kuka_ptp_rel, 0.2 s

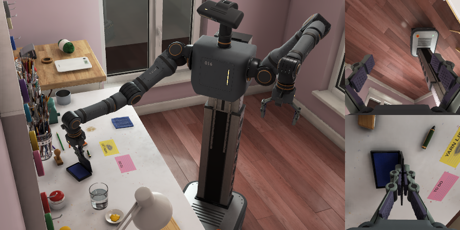R joints 47 31 42 14 -102 -91, 525 -513 84, -21 -4 -98, -90 39 18, 1. L joints 4 146 110 146 -78 11, 402 337 453, 0 0 -100, 0 -100 0, 106. Torso joints 754. Camera 1808 466 1346, -78 -31 -55, -39 92 3

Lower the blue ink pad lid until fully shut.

R: PTP_REL {A1 0.03, A2 -0.05, A3 -0.02, A4 -0.08, A5 -0.03, A6 -0.06}
R: GRIP(25.5)
